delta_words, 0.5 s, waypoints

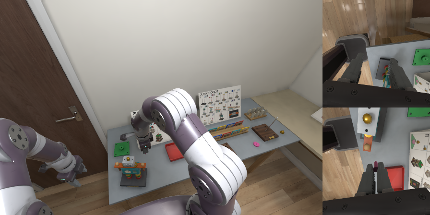R -85 657 375, 1 100 0, -34 0 94, 11. L -380 680 246, 1 100 0, 2 0 100, 55. Base. Head -17 43. Camera 1739, 0 68 73, 100 0 0

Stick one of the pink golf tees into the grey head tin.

R left 71 up 30 near 24 cw 11 close 11 L left 1 tipaway 0 B500500500 E500500
